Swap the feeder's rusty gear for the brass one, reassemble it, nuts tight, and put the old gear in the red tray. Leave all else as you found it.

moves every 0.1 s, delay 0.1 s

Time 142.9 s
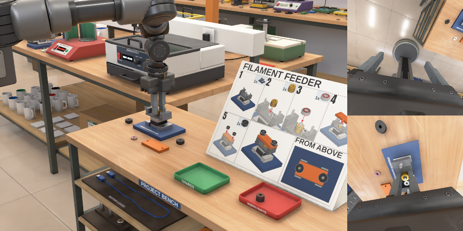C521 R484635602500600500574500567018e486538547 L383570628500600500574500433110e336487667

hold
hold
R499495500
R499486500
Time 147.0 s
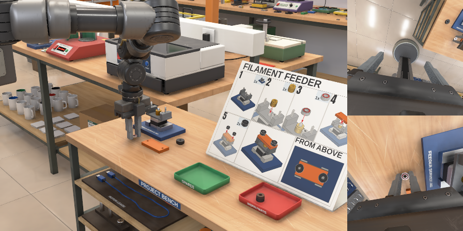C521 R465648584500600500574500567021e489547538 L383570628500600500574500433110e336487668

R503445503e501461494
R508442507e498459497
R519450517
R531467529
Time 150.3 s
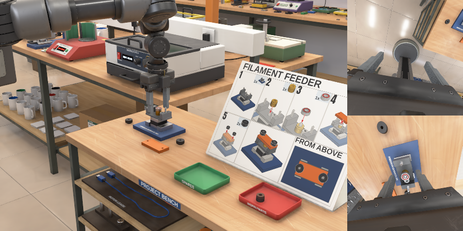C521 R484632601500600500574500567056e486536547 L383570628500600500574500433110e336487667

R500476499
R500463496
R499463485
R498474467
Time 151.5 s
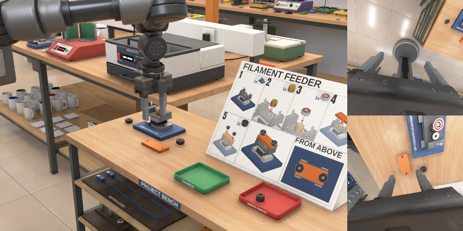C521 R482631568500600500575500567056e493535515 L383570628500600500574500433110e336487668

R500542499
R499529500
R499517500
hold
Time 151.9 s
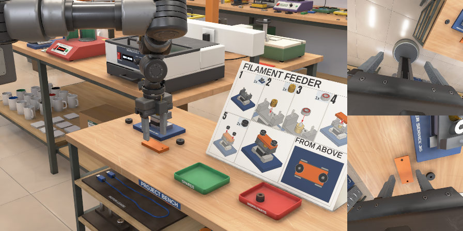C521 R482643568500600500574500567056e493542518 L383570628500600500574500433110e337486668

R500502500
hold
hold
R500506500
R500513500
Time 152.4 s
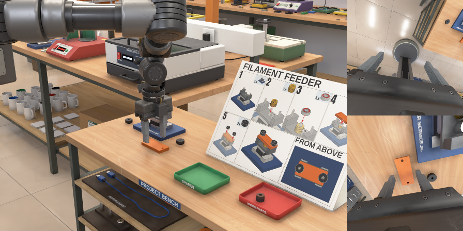C521 R482644568500600500574500567056e493543518 L383570628500600500574500433110e337486668

R500517500
R500515500
R500509500
R500504500
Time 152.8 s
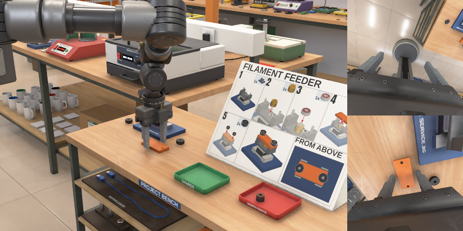C521 R482650568500600500575500567056e493547519 L383570628500600500574500433110e337486668

hold
hold
R500500500500500500460
R500500500500500500460
R500500500500500500460
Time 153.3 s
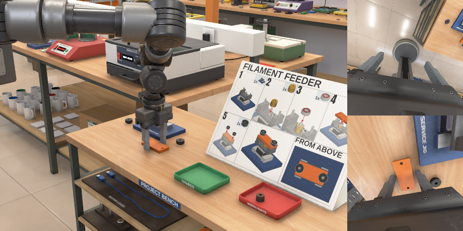C521 R482650568500600500575500567056e493547519 L383570628500600500574500433110e336486668

hold
R499499500500500500460
hold
R500495500
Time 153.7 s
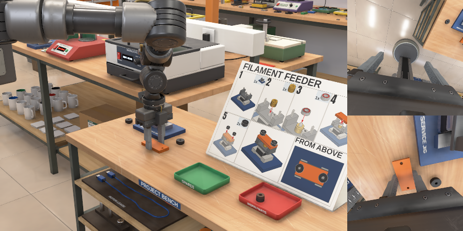C521 R482650568500600500575500567039e493547519 L383570628500600500574500433110e337486668

R500487500
R500474500
R500461500e501474492
R500450502e500468493
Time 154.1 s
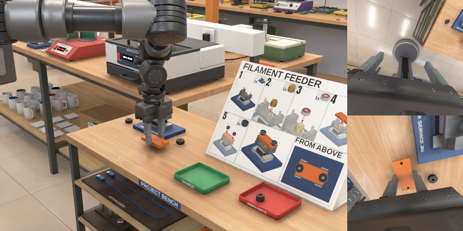C521 R482642568500600500574500567039e493542517 L383570628500600500574500433110e336486668

R500445505e499465495
R500449517e497468508
R502461533
R502477548
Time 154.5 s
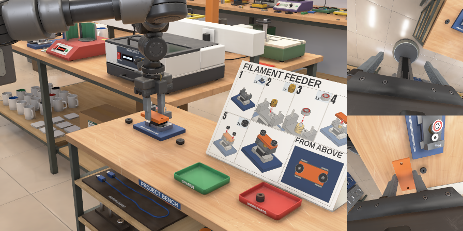C521 R483623573500600500574500567039e492530519 L383570627500600500574500433110e336487668

R503489557
R503498557
R503502554
R502505542
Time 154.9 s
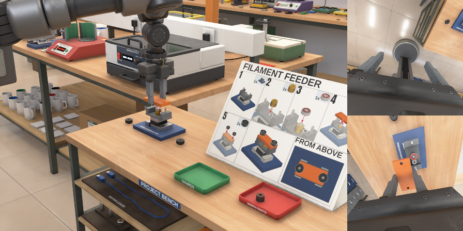C521 R484621594500600499574501567039e488529539 L383570628500600500574500433110e336487667

R501509527
R500510512
R500507503
hold
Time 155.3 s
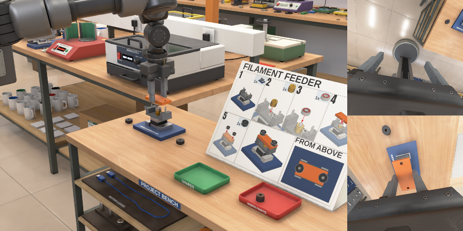C521 R484624602500600500574500567039e486531545 L383570628500600500574500433110e336487667

hold
hold
R500504501
R500509501
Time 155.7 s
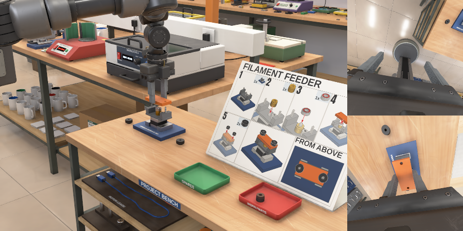C521 R484624601500600500575500567039e486532545 L383570628500600500574500433110e336487667

R500513500
R500513500
R500513500e500506502
R500512500e500505502
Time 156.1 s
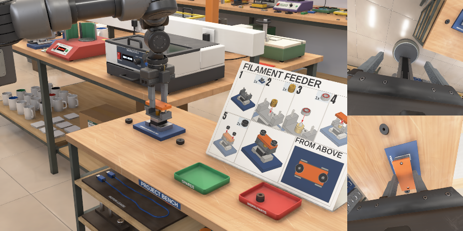C521 R484629602500600500575500567039e486535546 L383570628500600500574500433110e336487668

R500508500e500503501
Re500501500
hold
hold
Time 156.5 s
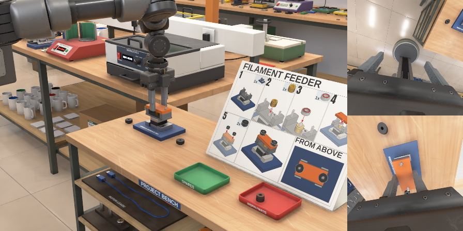C521 R484631602500600500575500567039e486536547 L383570628500600500574500433110e336487668

hold
R500501499500500500512
hold
hold
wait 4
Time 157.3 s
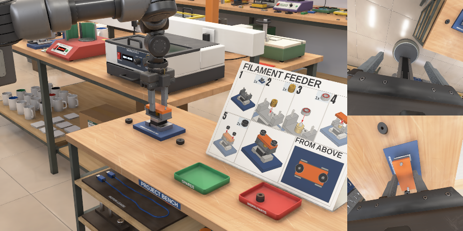C521 R484631602500600500575500567047e486535547 L383570628500600500574500433110e336487667

hold
R499495501
R500487501
R497477502500495500500
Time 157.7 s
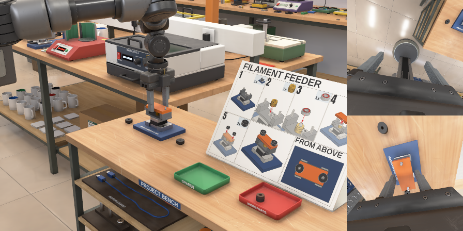C521 R484630602500600500575500567051e486535547 L383570628500600500574500433110e336487667

R493470504500486500500
R486473509500472500500
R478484514500457500500
R473495517500446500500e488486521
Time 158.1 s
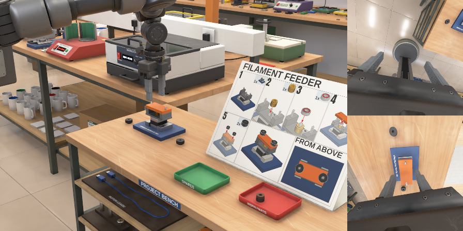C521 R480621605500600500550500587051e484528549 L383570628500600500574500433110e336487667

R471500518500442500500
R470500519500440500500
R470500518500440500500
R470500518500440500500
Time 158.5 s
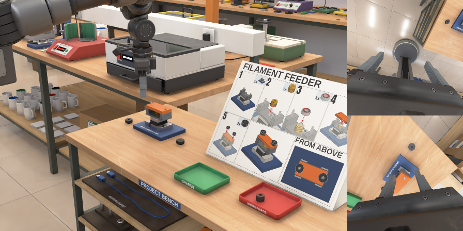C521 R470621611500600500485500599051e481525555 L383570628500600500574500433110e336487667

R470501519500441500500e481490526
R473511517500446500500e481495526
R478527514500455500500
R485542509500469500500
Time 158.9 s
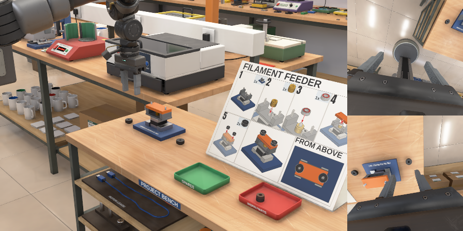C521 R459623617500600500423500564051e474521565 L383570628500600500574500433110e336486668

R492549504
R498543501
R501532500
R500518500501500500500
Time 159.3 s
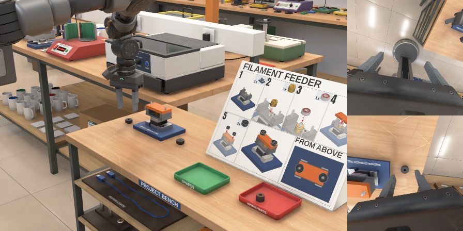C521 R457640619500600500412500547051e471532571 L383570628500600500574500433110e336487668

R499508500
hold
R500500500500500500500
hold
R501501500500500500489
R501507500
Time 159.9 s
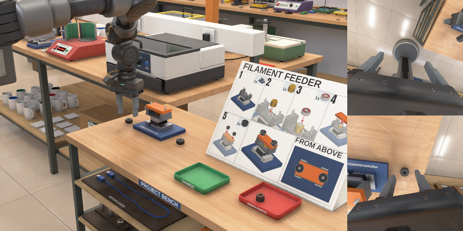C521 R456643619500600500412500547051e471536572 L383570628500600500574500433110e336487668

R501514500e502517499
R501518499e501520499
R501517499e502518500
R501511500
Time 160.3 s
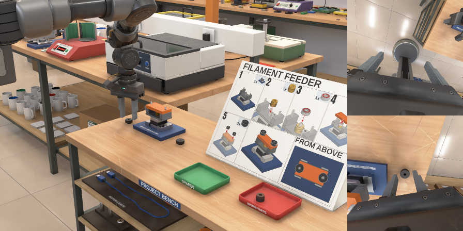C521 R457647619500600500412500547040e471540572 L383570628500600500574500433110e336487668

hold
hold
hold
hold
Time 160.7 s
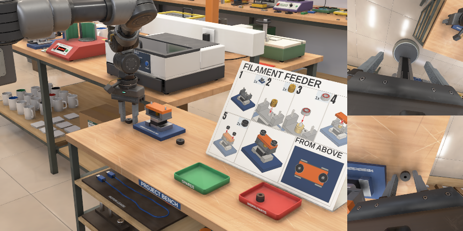C521 R457650619500600500412500547040e471543572 L383570628500600500574500433110e336487668

R500500500500500500460
hold
hold
hold
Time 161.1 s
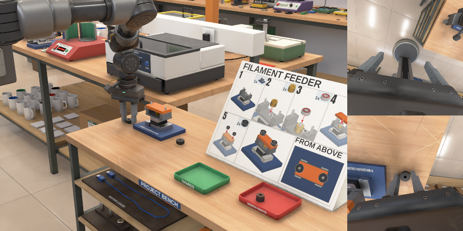C521 R457650619500600500412500547025e471543572 L383570628500600500574500433110e336487668

hold
hold
R500496499500496500500
R500490499500490500500
R500480500500480500500
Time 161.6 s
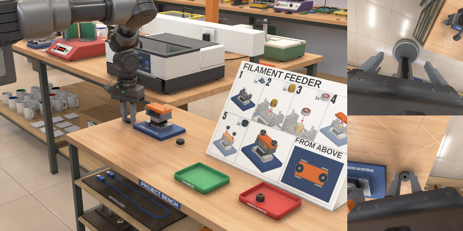C521 R457649619500600500410500544024e471542572 L383570628500600500574500433110e336487668

R500469500500469500500
R500458500500457500500e500465496
R500449500499447500500e500459493
R504448498499440500500e501460489
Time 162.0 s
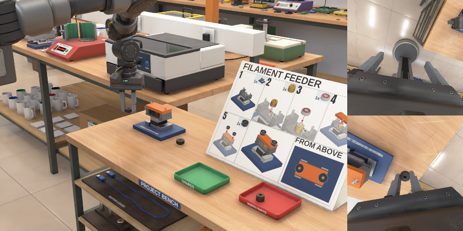C521 R457637619500600500400500502024e471533571 L383570628500600500574500433110e336487668

R512454494499438500500e504464484
R524469487500439501500e511479478
R537482481500439501500e517491473
R543495478500443501500e519500472
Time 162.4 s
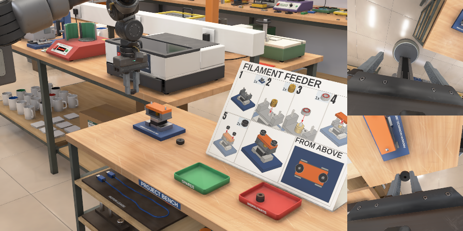C521 R463621616500600500429500430024e473520565 L382570628500600500574499433110e336487668

R542500479500449500500e515500476
R532504484500462499500
R518508491500477499500
R508509496500489500500
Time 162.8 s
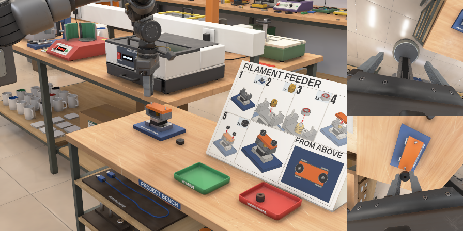C521 R477622609500600500480500402024e479519556 L383570628500600500574500433110e336487668

hold
R501503499500498500500
R500501500
hold
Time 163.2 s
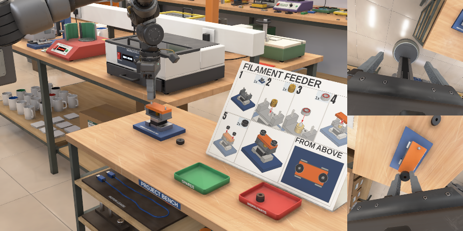C521 R478624608500600500487500401024e479521556 L383570628500600500574500433110e336487668

hold
hold
hold
hold
R499499500
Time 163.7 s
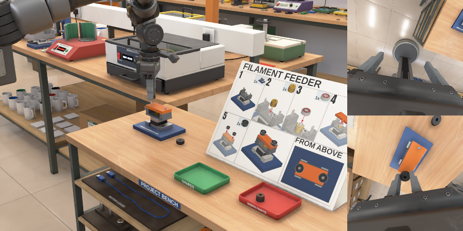C521 R478624608500600500487500401024e479521556 L383570628500600500574500433110e336487668

hold
hold
R500500500
R500501500
R500505500
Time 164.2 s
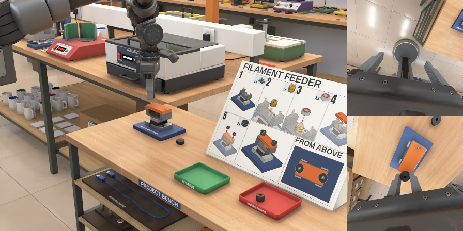C521 R478624608500600500487500401024e479521556 L383570628500600500574500433110e336487668

R500509500
R500511499
R500509500
R500505500
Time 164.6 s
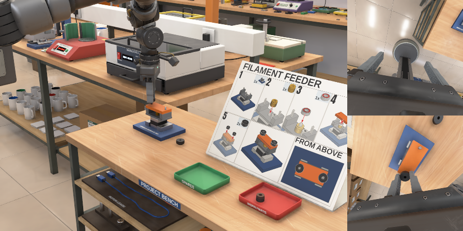C521 R478627608500600500487500401024e479523556 L383570628500600500574500433110e336487668

hold
hold
hold
R500501500500525500500e506512494
R500501500500550500500
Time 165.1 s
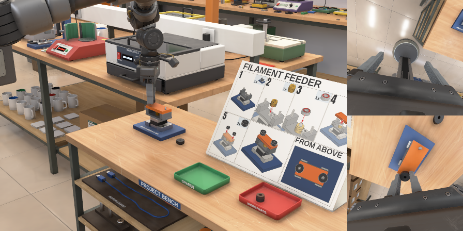C521 R478627608500600500487500401024e479523557 L383570628500600500574500433110e336487668

R500501500500567500500
R500501500500569500500
R500501500500570500500
R500501500500569500500e503512497
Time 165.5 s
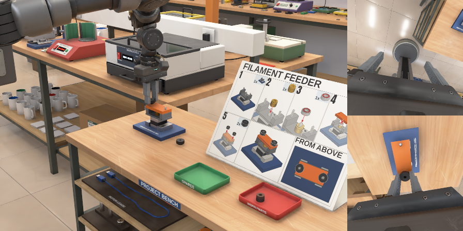C521 R478627608500600500418500443024e482531554 L383570628500600500574500433110e336487668

R500501500500570500500
R499501499500569500500
R499502499500570500500e501510499
R499502499500569500500e500501500
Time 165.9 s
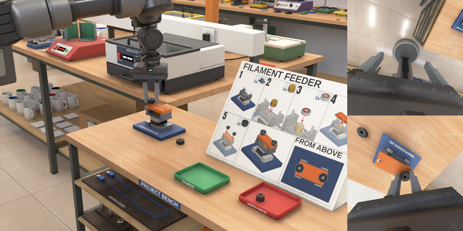C521 R478627609500600500401500517024e483534553 L383570628500600500574500433110e336487668

R499502499500569500500
R499502500499569500500e500500501
R499502500499569500500e500501501
R498502500500569500500e499501502
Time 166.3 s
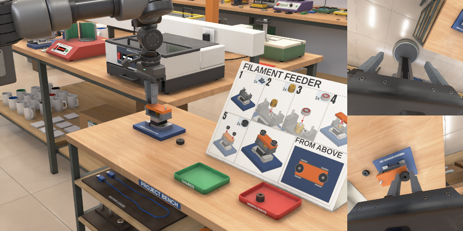C521 R478627608500600500451500587024e484535552 L383570628500600500574500433110e336487668

R498502500500569500500e500501500
R498502500500569501500e500501500
R498502500500570501500e500500500
R498502500500569501500e500501500
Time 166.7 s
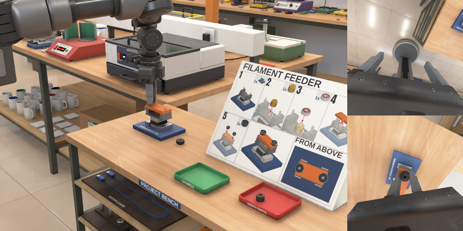C521 R478627608501600500537500593024e483535552 L383570628500600500574500433110e336487667

R498502501500569500500e500502501
R499502501500569500500e499502502
R499502501500569500500e499501502
R499502501501569500500e500501500
